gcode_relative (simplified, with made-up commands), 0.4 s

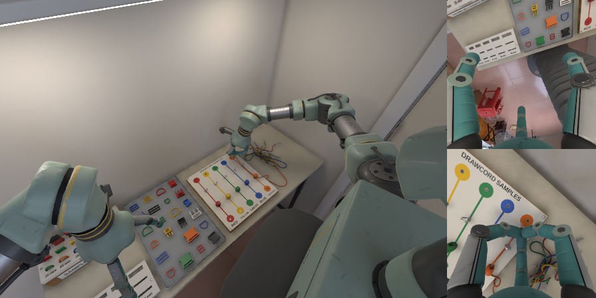R 525 -385 822, 24 12 -96, -7 -99 -14, 0, tips 0 -10 133, 8 4 132, -4 3 133. L 405 171 1070, 0 0 -100, 0 -100 0, 142, tips 0 82 147, 71 -41 147, -71 -41 147. Base. Camera 159 149 1537, 43 -54 -73, -78 -62 -1

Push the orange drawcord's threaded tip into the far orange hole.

T1 G91 G1 X4.6 Y-2.7 Z0.2
